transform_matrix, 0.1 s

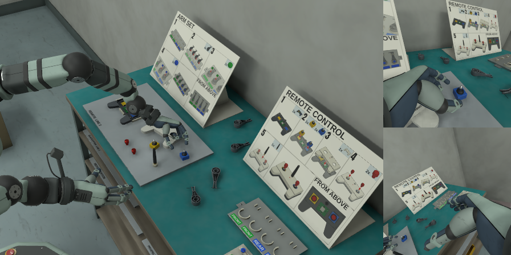R 510 -129 263, 41 82 -40, 86 -50 -13, 81, tips 13 -10 103, 18 89 104, 3 90 105, -11 90 102. L 662 229 50, 34 -71 -62, -90 -44 1, 26, tips 13 -12 104, 13 -66 105, 5 -37 63, -9 -34 56. Base. Camera 715 -875 1099, -1 75 -66, 100 1 0
right matrix: 0.308 0.857 0.413 0.510 0.291 -0.498 0.817 -0.129 0.906 -0.131 -0.402 0.263; gripper: 0.081; thumb: 0.013 -0.010 0.103; index: 0.018 0.089 0.104; middle: 0.003 0.090 0.105; ring: -0.011 0.090 0.102
left matrix: 0.275 -0.900 0.338 0.662 -0.557 -0.436 -0.707 0.229 0.783 0.006 -0.621 0.050; gripper: 0.026; thumb: 0.013 -0.012 0.104; index: 0.013 -0.066 0.105; middle: 0.005 -0.037 0.063; ring: -0.009 -0.034 0.056
base: 0.000 0.000 0.000

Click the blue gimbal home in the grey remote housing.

right matrix: 0.307 0.857 0.413 0.511 0.292 -0.498 0.816 -0.129 0.906 -0.130 -0.403 0.263
left matrix: 0.275 -0.900 0.339 0.666 -0.557 -0.437 -0.706 0.226 0.783 0.006 -0.621 0.046; gripper: 0.022; thumb: 0.013 -0.016 0.104; index: 0.013 -0.063 0.105; ring: -0.009 -0.034 0.055
